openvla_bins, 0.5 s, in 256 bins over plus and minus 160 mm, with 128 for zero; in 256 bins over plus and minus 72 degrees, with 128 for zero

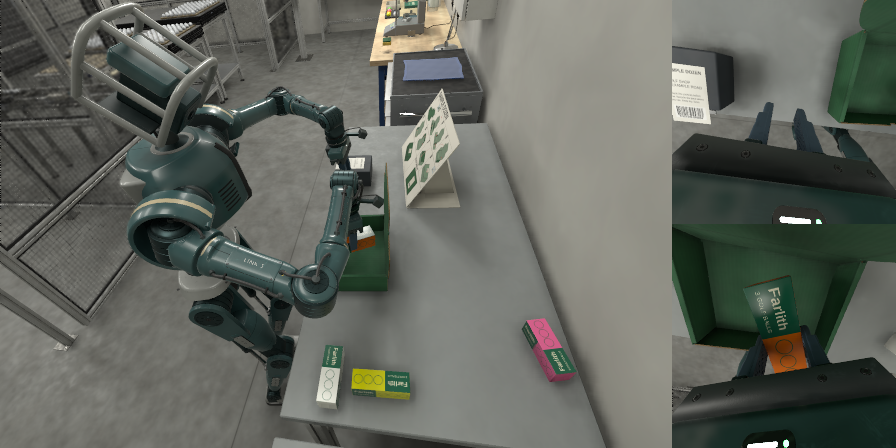R 42 46 946, 10 72 69, 30 64 -71, 44. L 39 -179 1128, 26 70 66, -23 71 -66, 30. Base. Camera 1701, -11 -71 -69

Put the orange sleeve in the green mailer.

150 76 178 131 152 152 83 128 128 128 128 128 128 70 128 128 128
